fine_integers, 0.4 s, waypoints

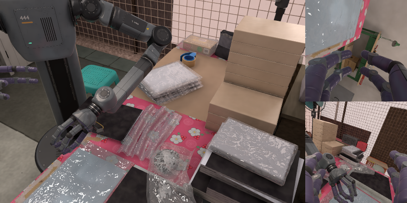R 485 -50 429, 37 93 -7, 89 -33 32, 151, tips 22 -87 176, 22 87 176, -22 87 176, -22 -87 176. L 564 22 166, 52 -78 -35, 42 -11 90, 20, tips 22 19 176, 22 -20 176, -22 -20 176, -22 19 176. Camera 1267 200 905, -75 21 -63, 27 96 0
48487,-5044,42941,-14172,-13458,-16493,15130,2211,-8740,17601,2211,8719,17607,-2211,8719,17607,-2211,-8719,17607,56410,2179,16565,17444,8222,1965,1969,2211,1937,17579,2211,-1952,17571,-2211,-1952,17571,-2211,1935,17607

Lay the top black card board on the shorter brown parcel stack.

48477,-5069,42954,-14173,-13449,-16505,15130,2211,-8739,17601,2211,8718,17607,-2211,8718,17607,-2211,-8718,17607,46517,4749,11601,17164,10835,5545,1993,2211,1984,17634,2211,-1980,17626,-2211,-1980,17626,-2211,1952,17632
